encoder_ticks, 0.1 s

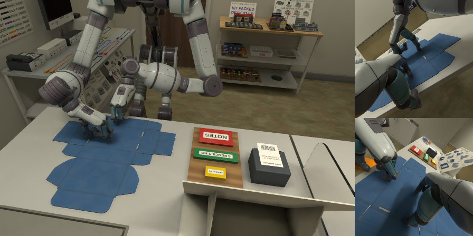R joints 57 17 -23 92 60 -94 -56, 697 -59 22, 0 1 -100, 3 100 1, 51, tips 21 8 153, 21 105 154, 8 55 93. L joints 47 24 -59 126 -8 -94 61, 536 -27 1, 11 1 -99, -99 0 -11, 26, tips 24 -26 133, 25 -90 135, 8 -55 93. Torso joints 433. Base. Camera 1353 363 681, -79 -11 -61, -16 99 3
2697,2237,1790,3097,2734,980,1409,51,21,8,153,21,105,154,8,55,93,2587,2326,1380,3484,1954,975,2738,26,24,-26,133,25,-90,135,8,-55,93,433,0,0,2048

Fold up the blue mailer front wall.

2692,2236,1788,3078,2731,993,1394,50,21,9,154,22,106,155,9,55,93,2594,2322,1388,3467,1964,986,2734,26,24,-26,133,24,-90,136,9,-55,93,432,0,0,2048
